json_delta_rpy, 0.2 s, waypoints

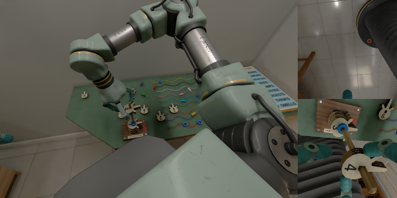R 369 -123 194, -19 -22 -96, -62 -73 29, 50, tips 0 -32 138, 30 15 138, -30 15 138. L 348 242 339, 0 0 -100, 0 -100 0, 142, tips 0 82 147, 71 -41 147, -71 -41 147. Base. Head -34 50. Camera 89 -42 597, 53 -36 -77, -56 -83 0

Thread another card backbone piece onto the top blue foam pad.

{"right": {"position": {"x": -0.1, "y": -0.8, "z": -31.7}, "rotation": {"roll": -3.9, "pitch": 3.3, "yaw": -0.1}, "grip": 0.25, "thumb": {"thumb_x": 0.0, "thumb_y": -0.1, "thumb_z": 0.0}, "index": {"index_x": -4.2, "index_y": -0.3, "index_z": -1.3}, "middle": {"middle_x": 4.3, "middle_y": -0.3, "middle_z": -1.3}}, "left": {"position": {"x": -0.1, "y": -0.1, "z": 0.1}, "rotation": {"roll": 0.1, "pitch": 0.0, "yaw": 0.0}}, "base": {"forward": 0.1, "left": 0.1, "turn_left": 0.0}}
